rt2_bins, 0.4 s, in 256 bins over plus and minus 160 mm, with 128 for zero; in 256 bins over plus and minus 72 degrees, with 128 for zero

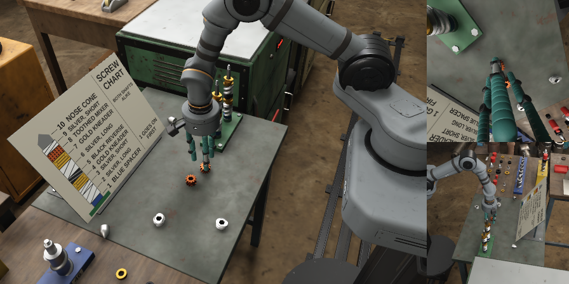R 528 -72 49, -2 0 -100, -100 -3 2, 47. Base. Camera 265 612 841, 23 -67 -70, -95 -32 -1

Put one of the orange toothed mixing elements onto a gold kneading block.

0 126 128 124 128 128 128 162 128 128 128
